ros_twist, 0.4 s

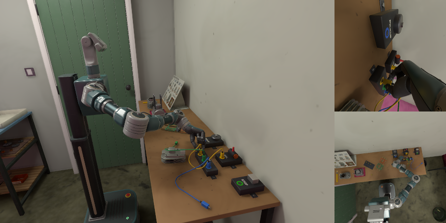R 589 -364 56, -10 -80 -59, 100 -8 -6, 1, tips 14 37 123, 16 59 125, 7 45 63, -10 43 56, -22 41 51. Base. Camera 292 -1148 581, 15 93 -35, 98 -18 -5

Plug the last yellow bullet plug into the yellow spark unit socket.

twist: {linear: {x: -0.005, y: -0.002, z: -0.011}, angular: {x: 0.02, y: 0.16, z: -0.01}}
gripper: {position: 0.000}
thumb: {thumb_x: 0.000, thumb_y: 0.000, thumb_z: 0.000}
index: {index_x: 0.001, index_y: -0.002, index_z: -0.003}
middle: {middle_x: 0.000, middle_y: 0.000, middle_z: 0.000}
ring: {ring_x: 0.000, ring_y: 0.000, ring_z: 0.000}
little: {little_x: 0.000, little_y: 0.000, little_z: 0.000}
cmd_vel: {linear: {x: 0.000, y: 0.000}, angular: {z: 0.002}}
